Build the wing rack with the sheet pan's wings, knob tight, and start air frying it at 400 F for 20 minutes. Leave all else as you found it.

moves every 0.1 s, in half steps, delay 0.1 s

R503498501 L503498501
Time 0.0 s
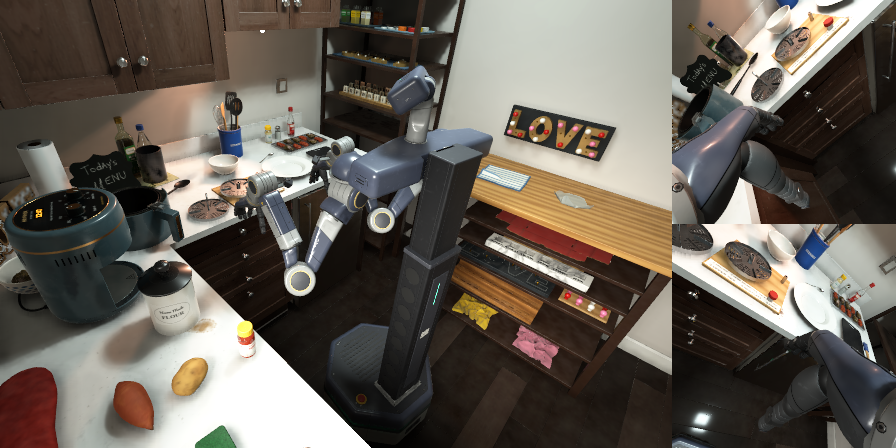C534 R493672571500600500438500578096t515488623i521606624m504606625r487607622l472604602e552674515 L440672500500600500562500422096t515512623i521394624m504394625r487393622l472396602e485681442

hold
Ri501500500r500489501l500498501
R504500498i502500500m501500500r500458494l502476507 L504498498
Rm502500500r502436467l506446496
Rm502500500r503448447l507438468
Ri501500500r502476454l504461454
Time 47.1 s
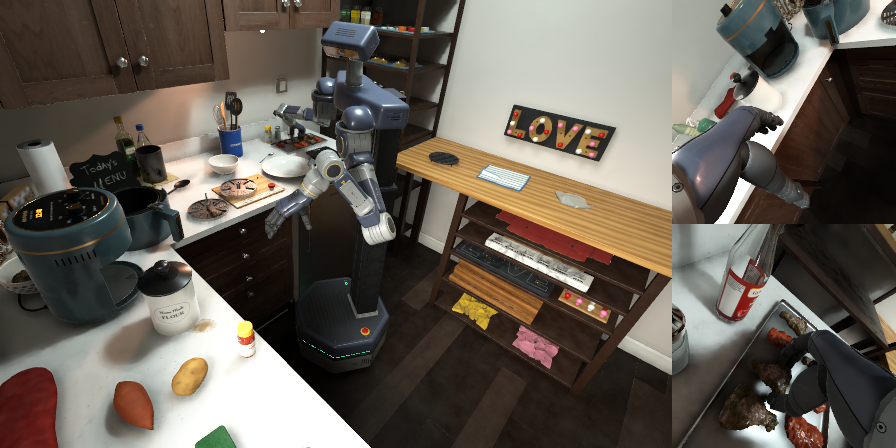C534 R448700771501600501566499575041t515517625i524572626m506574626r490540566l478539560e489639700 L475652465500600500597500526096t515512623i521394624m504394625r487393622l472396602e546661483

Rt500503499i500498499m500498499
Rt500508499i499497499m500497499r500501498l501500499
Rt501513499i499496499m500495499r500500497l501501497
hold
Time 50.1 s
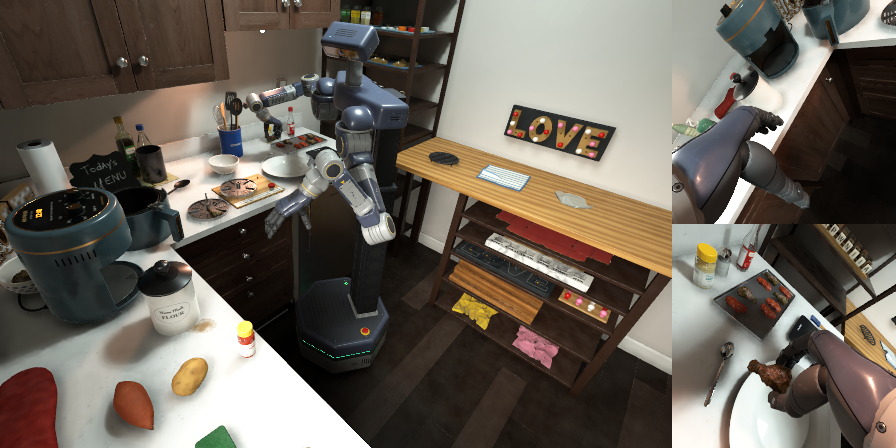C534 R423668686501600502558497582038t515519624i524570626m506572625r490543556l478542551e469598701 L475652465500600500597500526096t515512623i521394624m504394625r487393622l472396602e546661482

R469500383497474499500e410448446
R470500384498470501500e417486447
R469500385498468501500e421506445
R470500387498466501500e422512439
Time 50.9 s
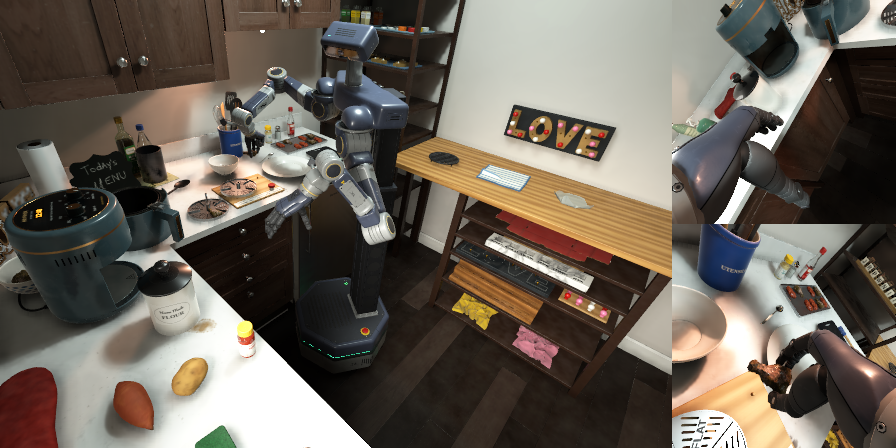C534 R408668635500600502512498599038t515519624i524570626m506572625r490543556l478542551e433591671 L475652465500600500597500526096t515512623i521394624m504394625r487393622l472396602e546661483

R470498387498466501500e458462391
R470498389498466501500e466480398
R470498389498468501500t502510499m500494498e471502402
R469498390500468500500e476514408
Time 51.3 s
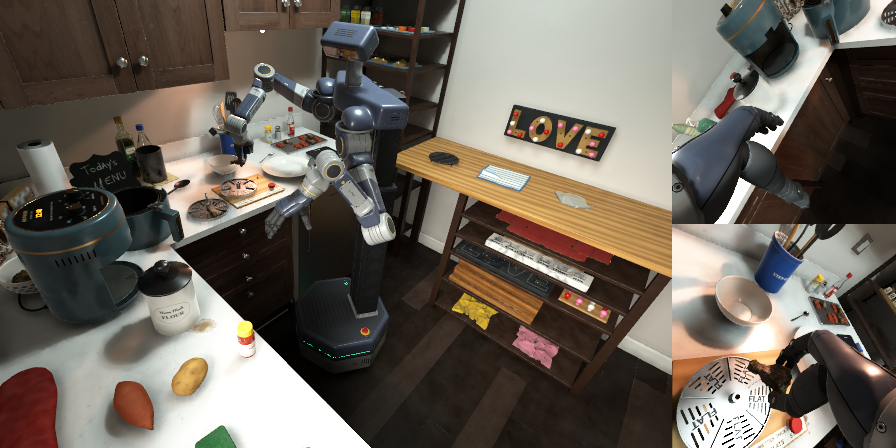C534 R400668609500600502486498599038t515519624i524570626m506572625r490543556l478542551e425586648 L475652464500600500597500526096t515512623i521394624m504394625r487393622l472396602e546661483

R469500390500470500500e483520412
R470500389498472501500e490518408
R470498389498472501500e497518409
R472508397498474501500e501524413
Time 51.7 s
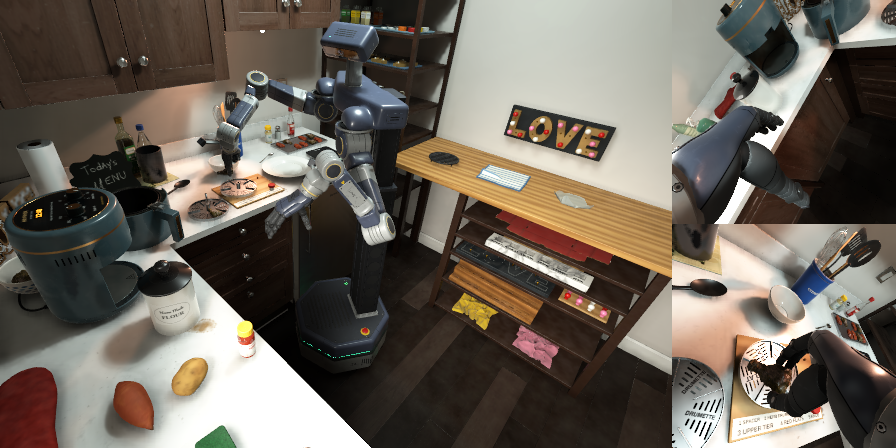C534 R393668584500600502464498593038t516518625i524570626m506572625r490543556l478542551e422590627 L475652464500600500597500526096t515512623i521394624m504394625r487393622l472396602e546661483

R476524413498476501500
R484536440498484501500
R491538475
R498530496t499510499
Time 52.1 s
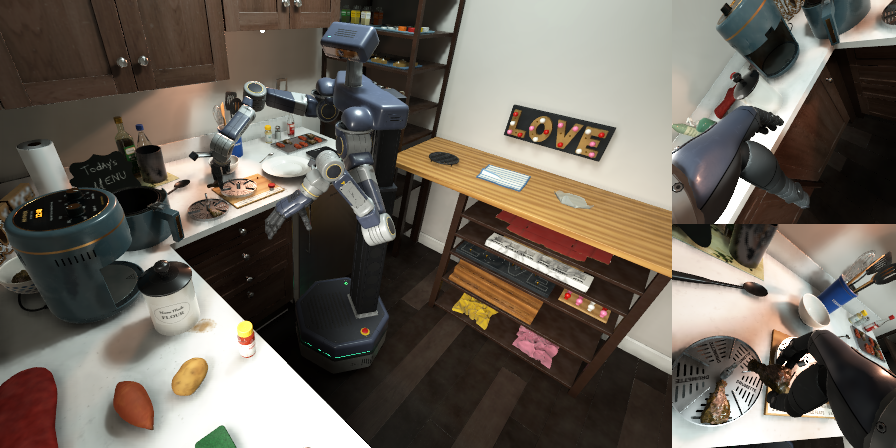C534 R389675569500600502453498588038t516518625i524570626m506572625r490543556l478542551e423597614 L475652464500600500597500526096t515512623i521394624m504394625r487393622l472396602e546661483

hold
hold
R502498504
hold
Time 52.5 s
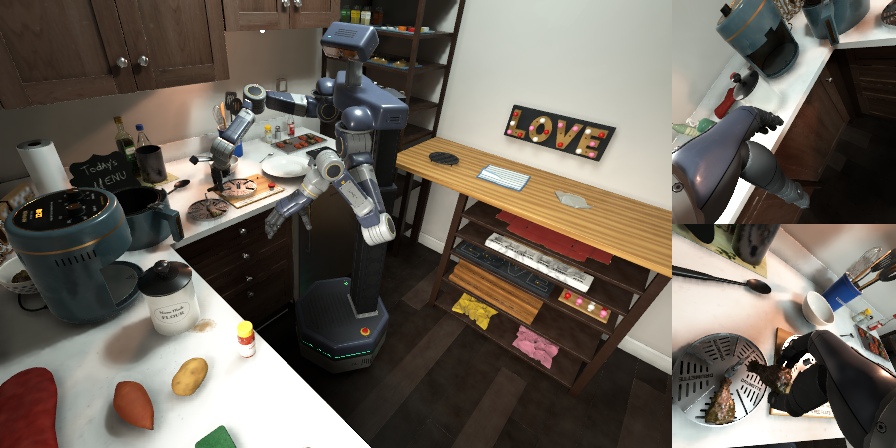C534 R389677569499600502453498588038t515518625i524570626m506572625r490543556l478542551e423599614 L475652464500600500597500526096t515512623i521394624m504394625r487393622l472396602e546661483

hold
hold
R501500506
hold
Rt501511498
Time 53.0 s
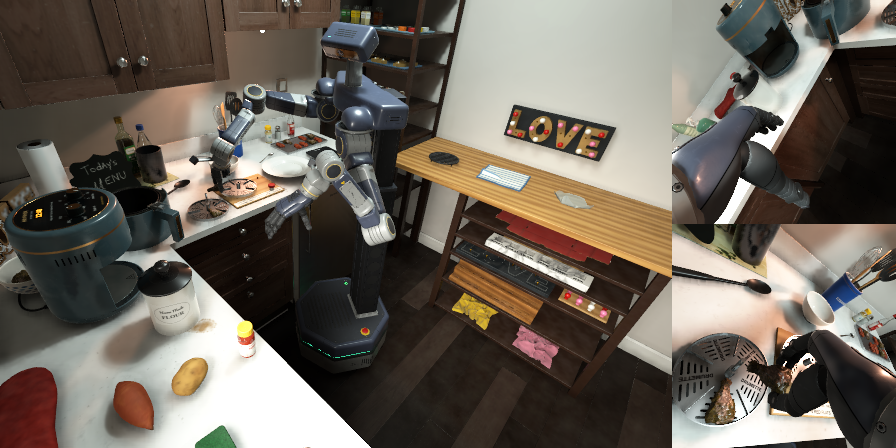C534 R388677570499600502453498588038t515518625i524570626m506572625r490543556l478542551e423599614 L475652464500600500597500526096t515512623i521394624m504394625r487393622l472396602e546661483

R502498504
hold
R501500502
R501512502500498500500
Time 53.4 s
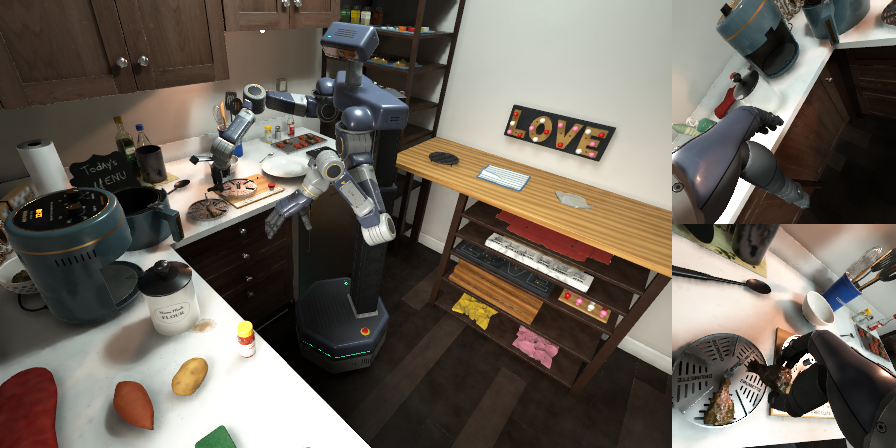C534 R389677570499600502453498588038t515518625i524570626m506572625r490543556l478542551e423599614 L475652464500600500597500526096t515512623i521394624m504394625r487393622l472396602e546661483

R502530504
R502552504501498502500e502524490
R502568504e502536483
R501568502e503542485
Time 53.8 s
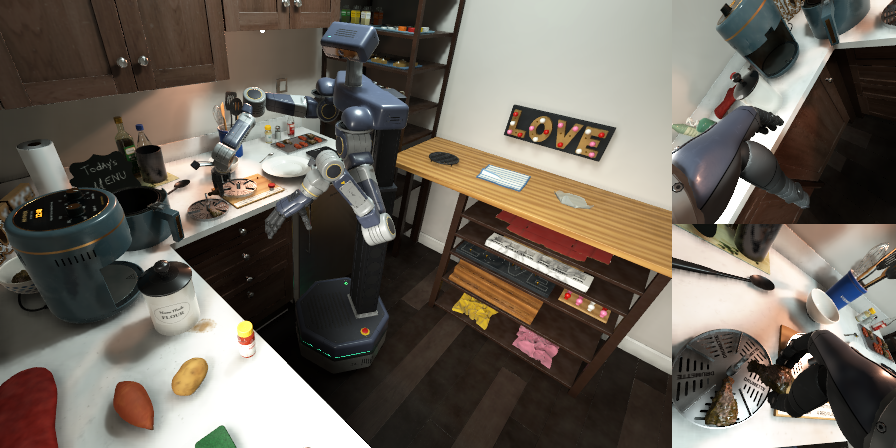C534 R389686570499600502452498588038t515518625i524570626m506572625r490543556l478542551e423604612 L475652464500600500597500526096t515512623i521394624m504394625r487393622l472396602e546661483

R501560502e504542486
R502542504e503528494
R502526504e503514494
R502512504e503506496
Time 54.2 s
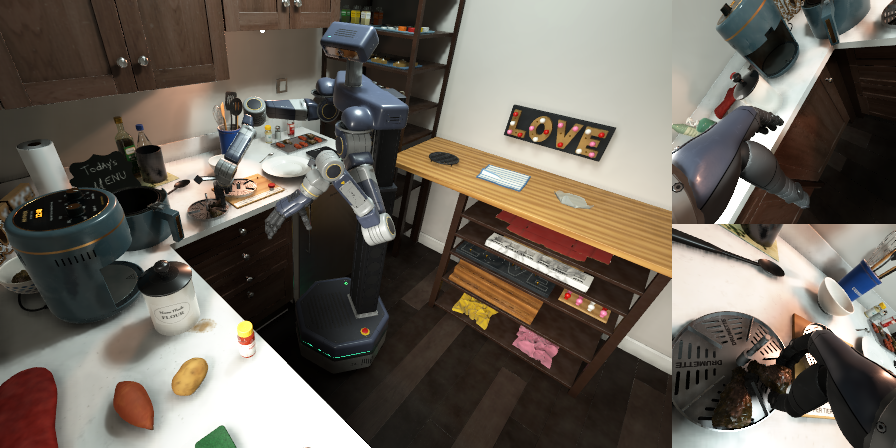C534 R388698570499600502452497588038t515518625i524570626m506572625r490543556l478542551e423611610 L475652464500600500597500526096t515512623i521394624m504394625r487393622l472396602e546661483

Re501504497
hold
hold
Rt502510498
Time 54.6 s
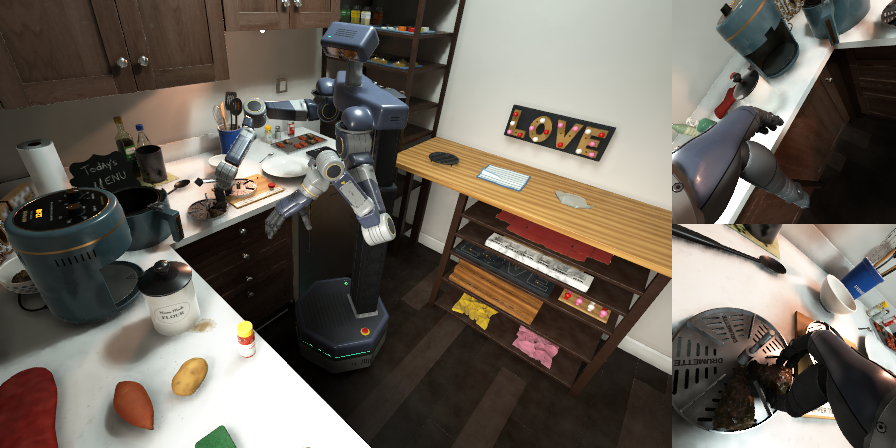C534 R388699570499600502452497588038t515518625i524570626m506572625r490543556l478542551e423611610 L475652464500600500597500526096t515512623i521394624m504394625r487393622l472396602e546661483

hold
Rt501506499i499498499m500497499
Rt499501500i500499500m500499500
Rt499499500i500501500m500502500
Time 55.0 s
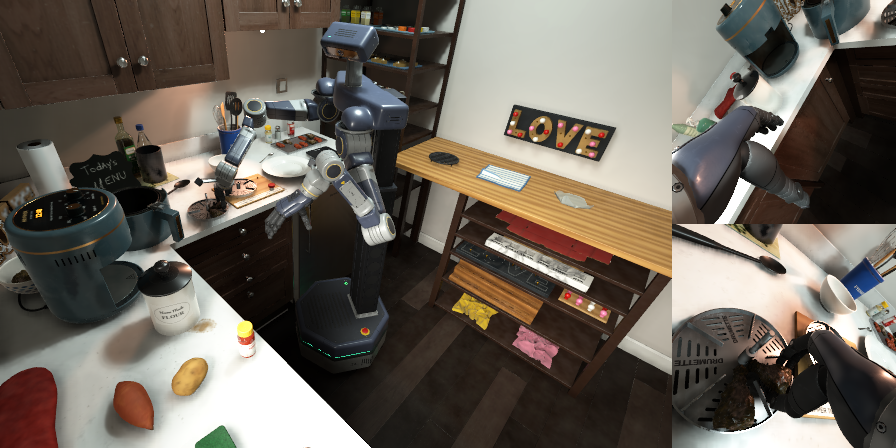C534 R388699570499600502452497588039t516518624i524570625m506572625r490543556l478542551e423611610 L475652464500600500597500526096t515512623i521394624m504394625r487393622l472396602e546661483

Rt499498500i500503500m500503500
Rt500498500m500503500
hold
Rt500498500
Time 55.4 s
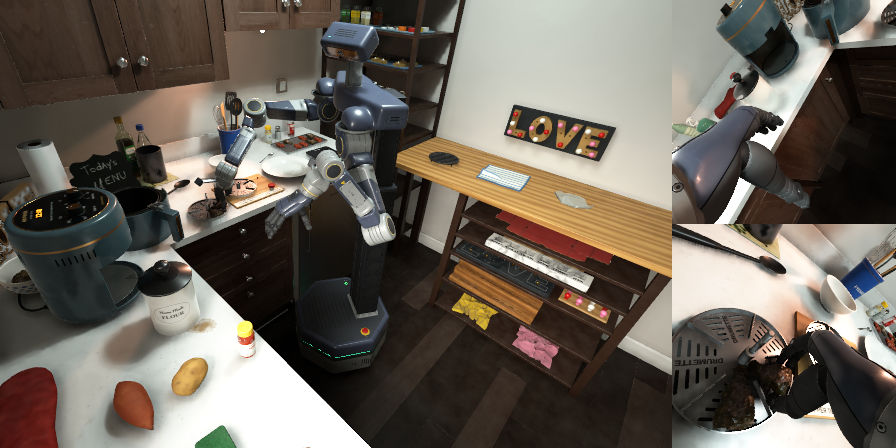C534 R389699570499600502452497588043t515516624i524572625m506575625r490543556l478542551e423611610 L475652464500600500597500526096t515512623i521394624m504394625r487393622l472396602e546661483

Ri500502500
Re499514507
R501500502t500497500i501502500e499532514
Re500544521
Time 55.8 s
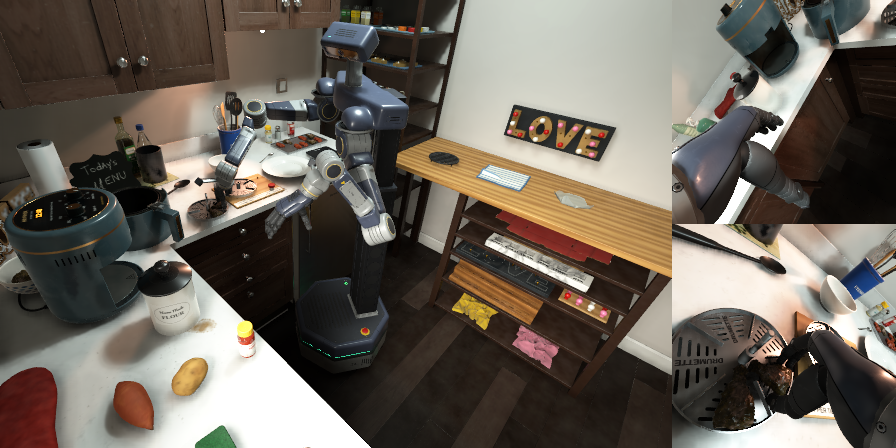C534 R389699570499600502452497588043t515516624i524573625m506576625r490543556l478542551e423614612 L475652464500600500597500526096t515512623i521394624m504394625r487393622l472396602e546661483

Ri501502501e502550521
Re505552518
Re508554516
Rt500497501e511552512
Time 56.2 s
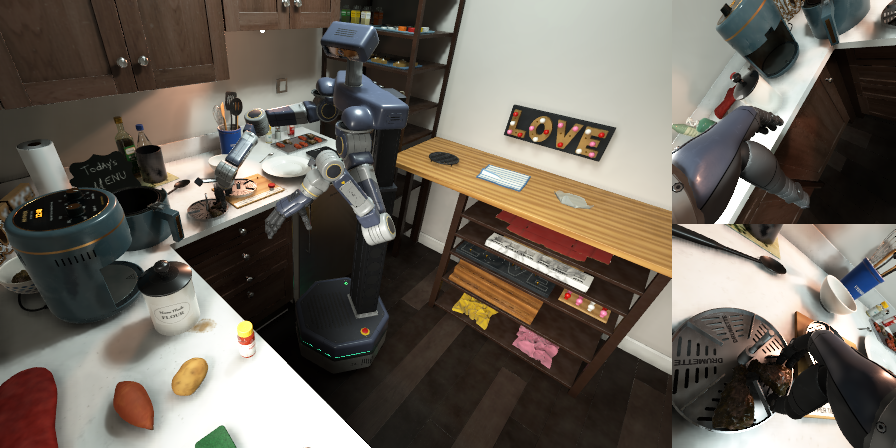C534 R388699570499600502452497588044t515515624i524572626m507575625r490543556l478542551e424626616 L475652464500600500597500526096t515512623i521394624m504394625r487393622l472396602e546661483

Ri500503500e514550509
Re517552507
Rt501497500e520552503
Rt501497500i501504500e521548500
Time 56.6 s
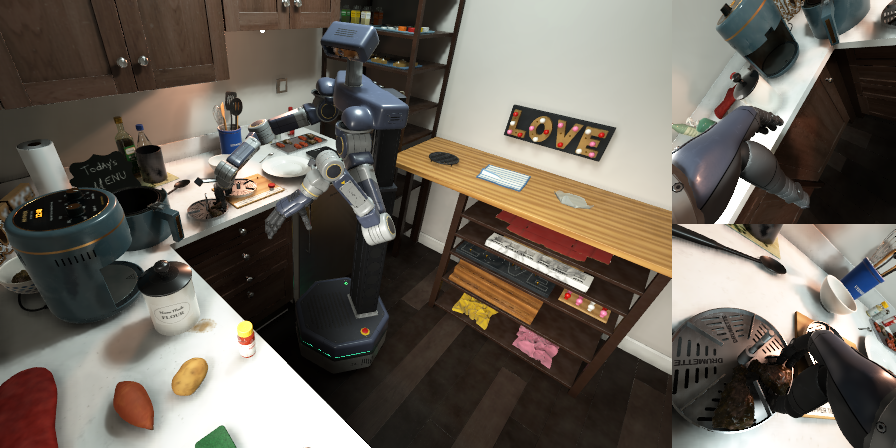C534 R388699570499600502452498588044t514515625i524572625m507575625r490543556l478542551e427637618 L475652464500600500597500526096t515512623i521394624m504394625r487393622l472396602e546661483

Re521542498
Rt502497500e524542494
Re528542492
Re528540489
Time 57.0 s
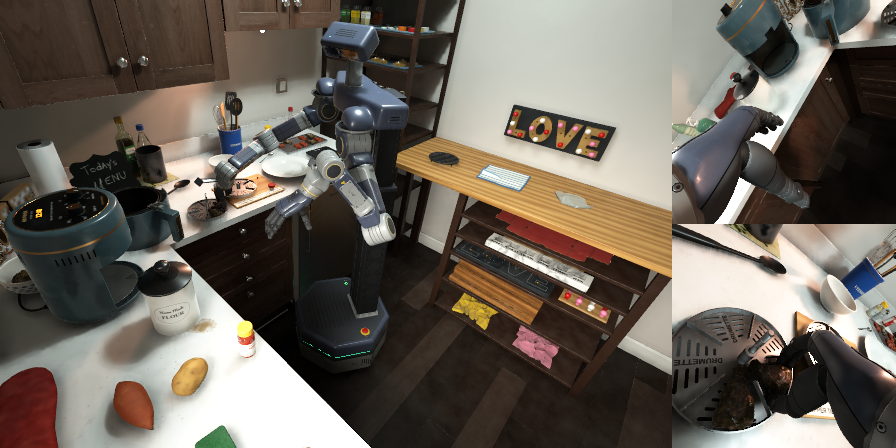C534 R388699570499600502452498588044t514515625i524573625m507575625r490543556l478542551e433647617 L475652464500600500597500526096t515512623i521394624m504394625r487393622l472396602e546661483

Ri501504501e529536487
Re530534484
Re531532481
Rt502496499i501505500m499500500e531528481
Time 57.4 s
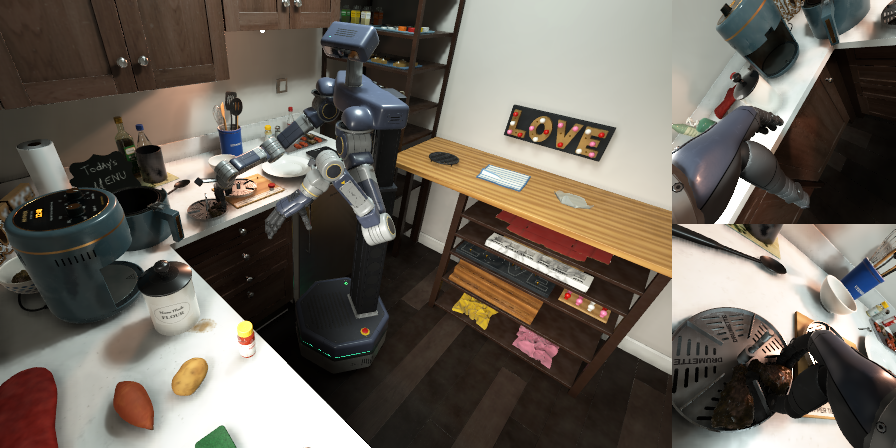C534 R389699570499600502452497588044t515515625i524573626m507575625r490543556l478542551e439654614 L475652464500600500597500526096t515512623i521394624m504394625r487393622l472396602e546661483

Re530526480
Re532524479
Rm499501500e533520476
Re532516474
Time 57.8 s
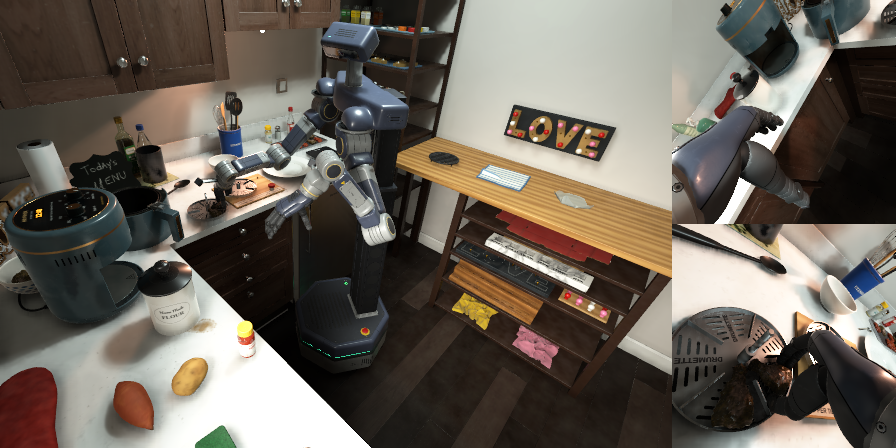C534 R388699570499600502452497588044t515515624i524573625m506575625r490543556l478542551e446660609 L475652464500600500597500526096t515512623i521394624m504394625r487393622l472396602e546661483

Rt501496501i501505501e532514474
Re531514472
Rm499501501e531510472
Rm500502501e530508471
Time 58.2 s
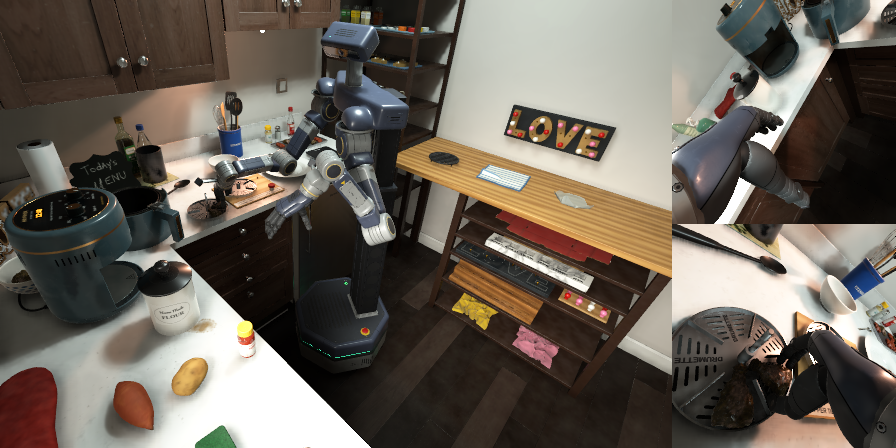C534 R388699570499600502452497587044t515515624i524573626m506575625r490543556l478542551e453663603 L475652464500600500597500526096t515512623i521394624m504394625r487393622l472396602e546661483

R501492502e521502475
R502474504e506496486
R499446503t501495501
R501418502t500499500i500503500r500499501l500500501
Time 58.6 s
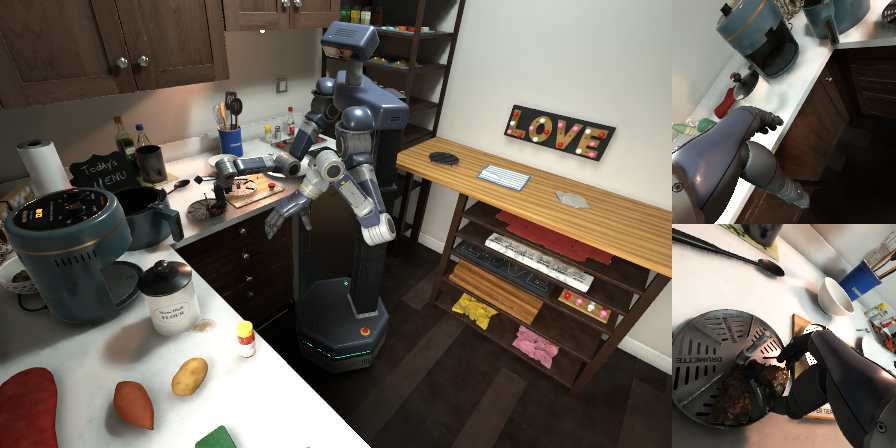C534 R388693570499600502452497588050t516511625i525577626m506576625r490543556l478542551e455663600 L475652464500600500597500526096t515512623i521394624m504394625r487393622l472396602e546661483

R503408505t499505500i499500500m500499500r500498504l500499504e497478468
R505414513500502500500i499498500l500499503e524480447
R509424518t499505500r500498507l501498505e535478438
R515436533500508500500l500500503e540480443
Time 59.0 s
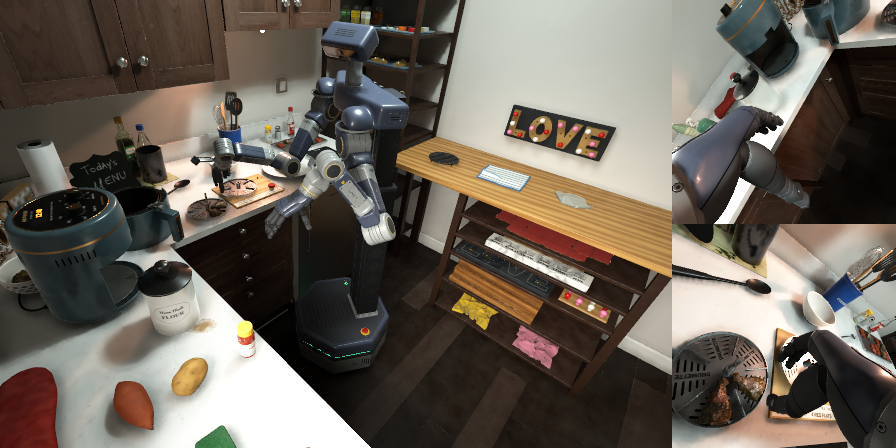C534 R389674572499600502453498588045t515516625i524576626m506575625r490541560l478540554e459658590 L475652464500600500597500526096t515512623i521394624m504394625r487393622l472396602e546661483

R527458567502520499500r500500504l500500503e546492455
R539480599503528496500r500500502l500500502e547502468
R544494613503532496500r500500502l501499503e543506482
R545498614504534498500e536502483
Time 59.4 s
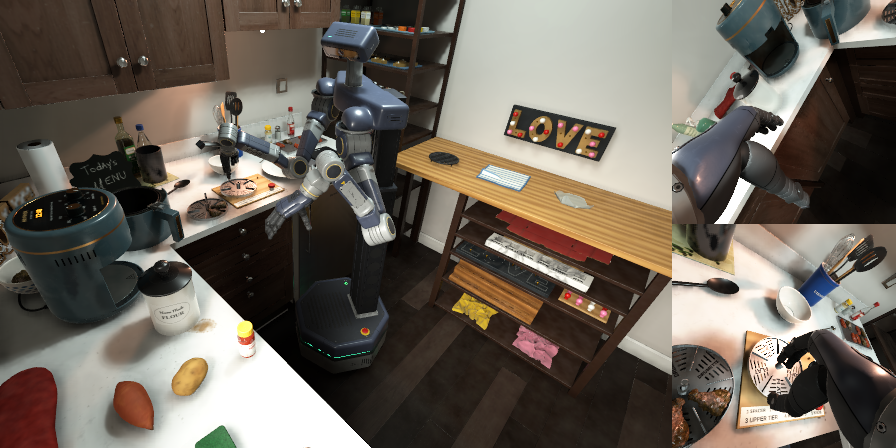C534 R397668591501600502470498595044t515517625i524576626m506575625r490540565l478540558e469658582 L475652464500600500597500526096t515512623i521394624m504394625r487393622l472396602e546661483

R544500613504534498500e532492479
R544500613503534496500r500500501e523482474
R544498613503536496500e511470469
R542500613503536496500e500460466
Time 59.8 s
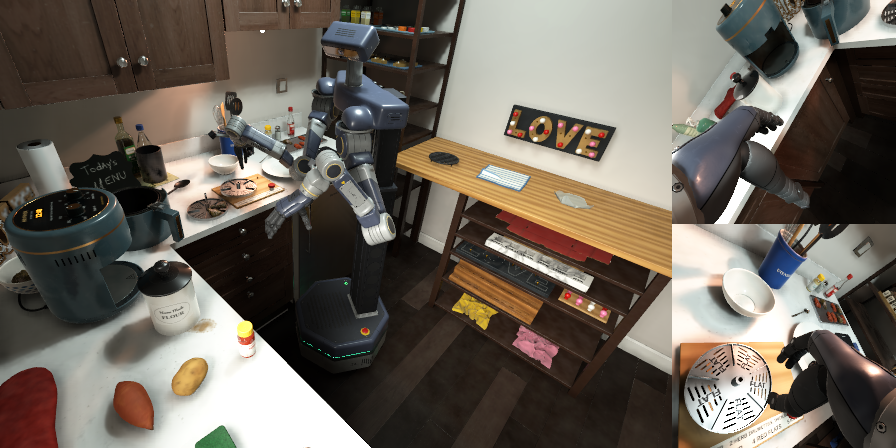C534 R407668615505600502496498600044t515517625i524576626m506575625r490540566l479539560e474654577 L475652464500600500597500526096t515512623i521394624m504394625r487393622l472396602e546661483

R542500613501538497500e486448465
R542500613501538497500e469448476
R542500613503538496500e453472500
R542500613503538496500e440492523
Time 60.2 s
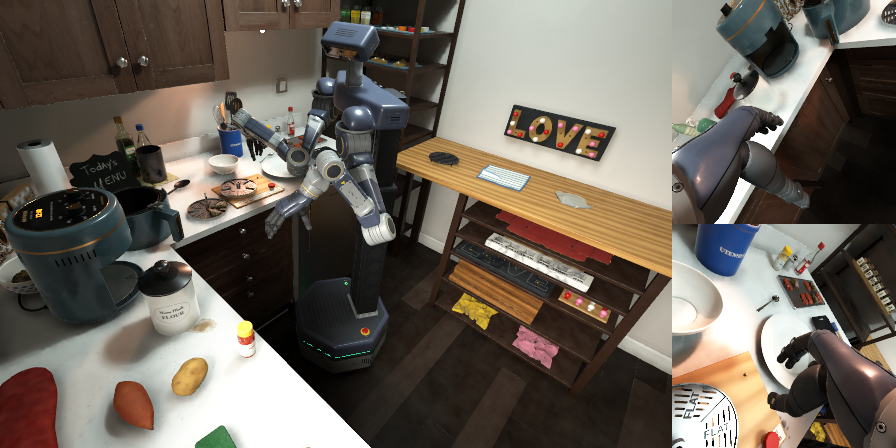C534 R417668639509600501524497597044t515517625i524576626m506575625r490540566l479539560e468645572 L475652464500600500597500526096t515512623i521394624m504394625r487393622l472396602e546661483

R540500614501538497500e431498537
R543498615501538497500e426496544
R545500614501536497500
R544500613499534498500
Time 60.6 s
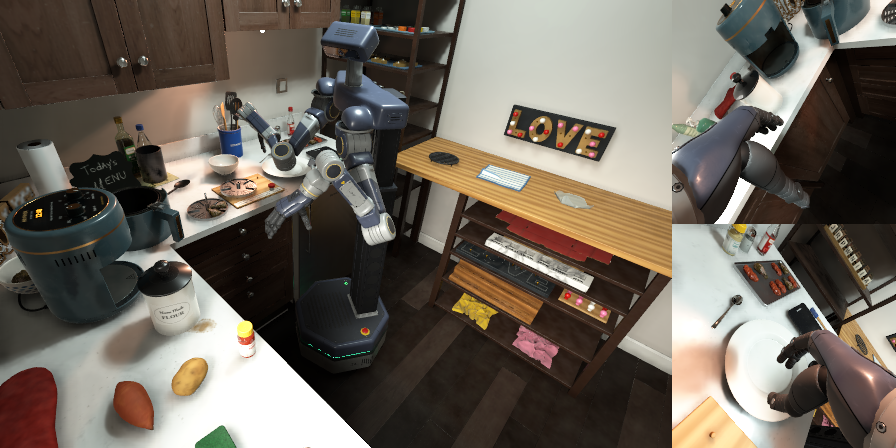C534 R427668664511599497551496586044t515517625i524576626m506575625r490540566l479539560e452644582 L475652464500600500597500526096t515512623i521394624m504394625r487393622l472396602e546661483

R543500611499530498500
R544500613501524497500e432490577
R544500613502516499500e442490578
R545500610500510500500e454502588
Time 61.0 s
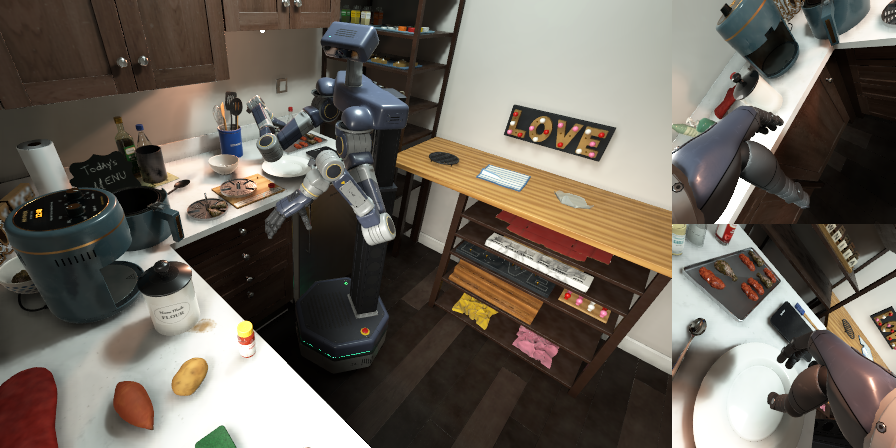C534 R437668688512599494566496575044t515517625i524576626m506575625r490540566l479539560e436642600 L475652464500600500597500526096t515512623i521394624m504394625r487393622l472396602e546661483

R545500610
R546500612
R545500610
R545500610
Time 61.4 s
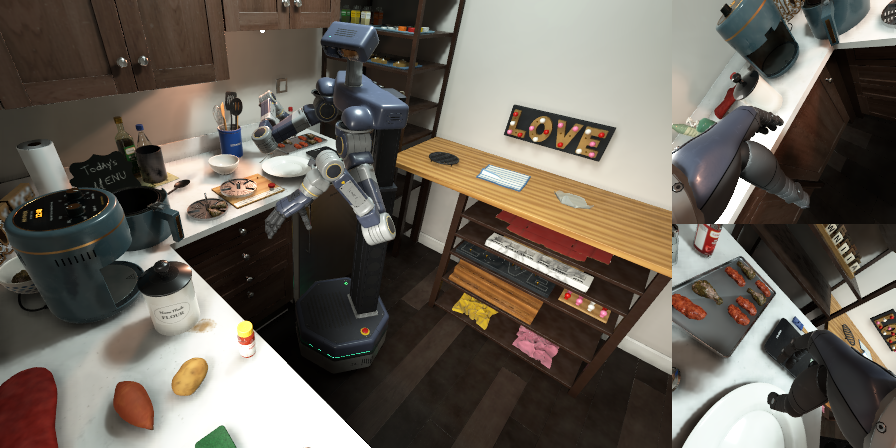C534 R447668713512599493568497574044t515517625i524576626m506575625r490540566l479539560e429641622 L475652465500600500597500526096t515512623i521394624m504394625r487393622l472396602e546661483

R545498610
R545500610e493480599
R545500610e501476599
R543500611e511478601
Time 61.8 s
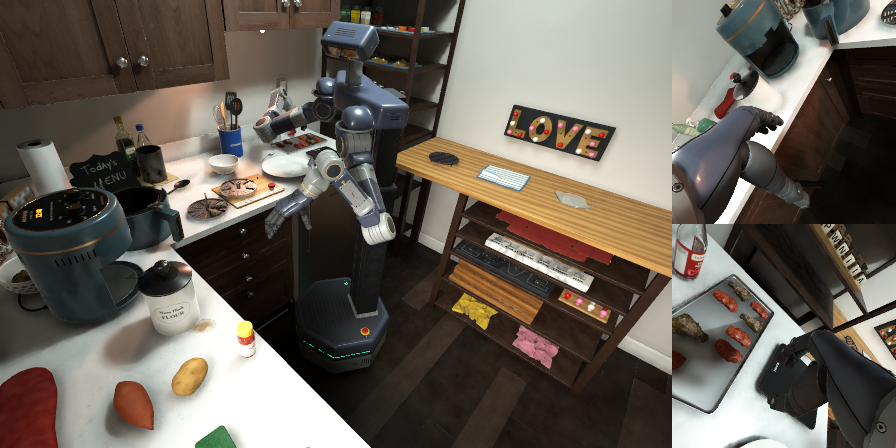C534 R458668737512599493568497574044t515517625i524576626m506575625r490540566l479539560e428637645 L475652465500600500597500526096t515512623i521394624m504394625r487393622l472396602e546661483

R543500611e519480601
R543500611e528478600
R542502609e538478597
R537518596e544486583
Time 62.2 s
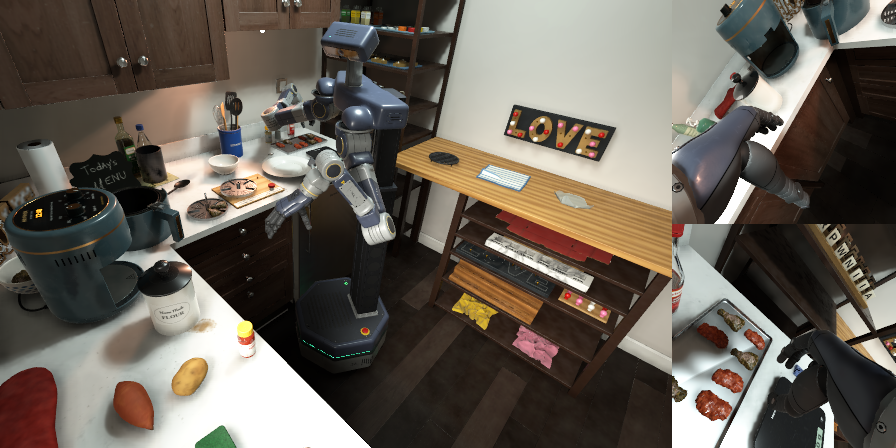C534 R468669761512599493568497574044t515517625i524576626m506575625r490540566l479539560e434632668 L475652465500600500597500526096t515512623i521394624m504394625r487393622l472396602e546661482

R527550567e541508555
R513566538e530522527
R503558514
R499536503
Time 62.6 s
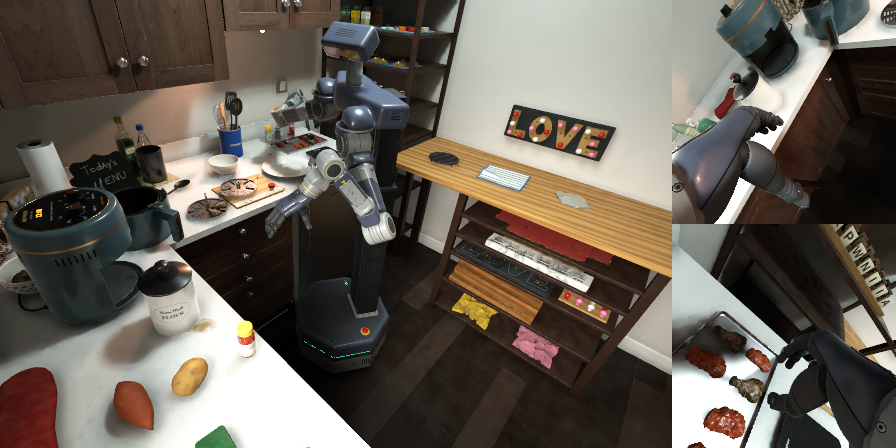C534 R472681772512599494568497574044t515517625i524576626m506575625r490540566l479539560e442635677 L475652465500600500597500526096t515512623i521394624m504394625r487393622l472396602e546661482

R499516498
hold
hold
hold
hold
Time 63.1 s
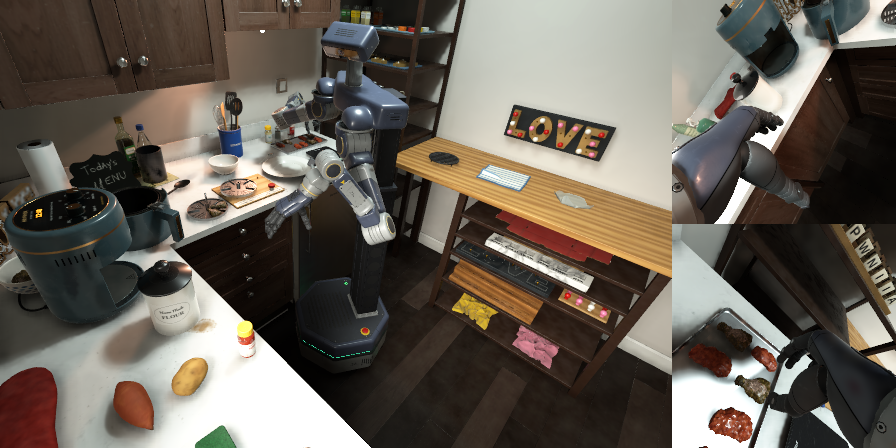C534 R472683772512599494567496574044t515517625i524576626m506575625r490540566l479539560e442636676 L475652465500600500597500526096t515512623i521394624m504394625r487393622l472396602e546661483

hold
R503498496
hold
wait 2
R504510495t500496500i500505500m500506500
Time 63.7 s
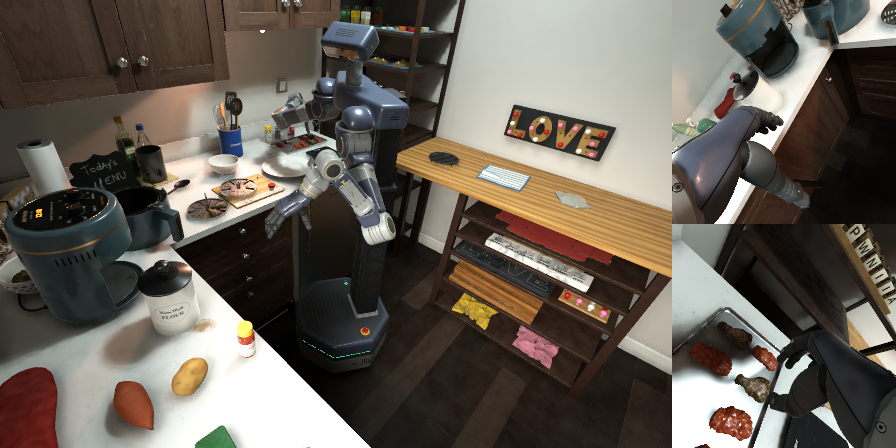C534 R472683771512599494567496574044t515517625i524576626m506575625r490540566l479539560e442636676 L475652465500600500597500526096t515512623i521394624m504394625r487393622l472396602e546661483

R506526490501502502500
R507544487503504501500
R507554487502504499500m500501500
R505552493
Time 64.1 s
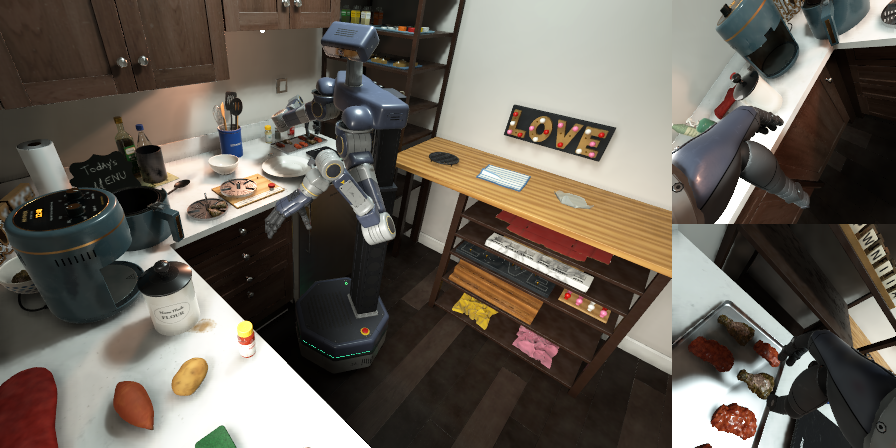C534 R472690769512599495569496572052t515514625i524580626m506581625r490540566l479539560e443641673 L475652465500600500597500526096t515512623i521394624m504394625r487393622l472396602e546661483

R504546498
R502532499e505506502
R502520499
R500508500
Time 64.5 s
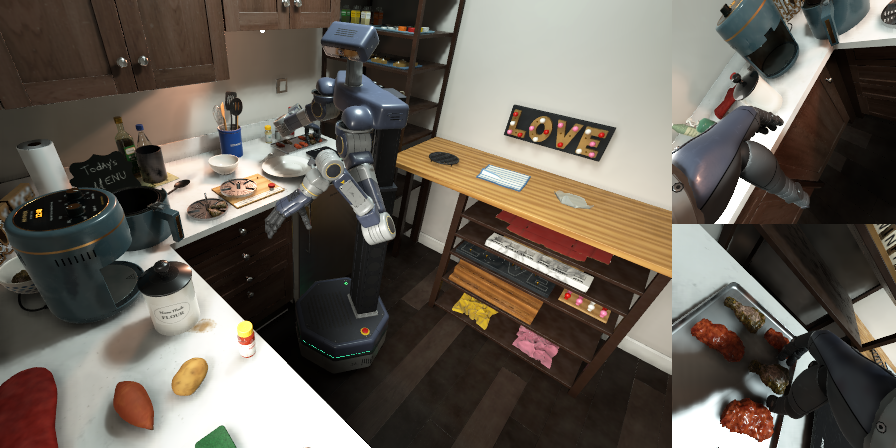C534 R473699768512599495569496572052t515513625i524581626m506581625r490540566l479539560e445644673 L475652465500600500597500526096t515512623i521394624m504394625r487393622l472396602e546661483

R502504499
hold
Rt501499500
Rt501504500i500495500m500496500
Rt501505500i500494499m500495500
